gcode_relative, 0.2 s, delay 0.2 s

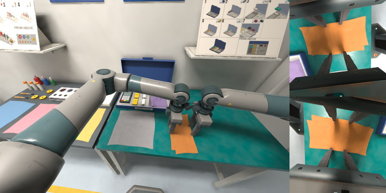R 483 -236 25, 0 0 -100, 100 0 0, 46. L 483 -110 24, 0 0 -100, -100 1 0, 46. Base. Head 6 40. Camera 140 7 546, 76 8 -65, 11 -99 0

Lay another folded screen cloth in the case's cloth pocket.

T1 G91 G1 X0.7 Y0.0 Z-4.0
T2 G91 G1 X-0.5 Y0.5 Z-4.2
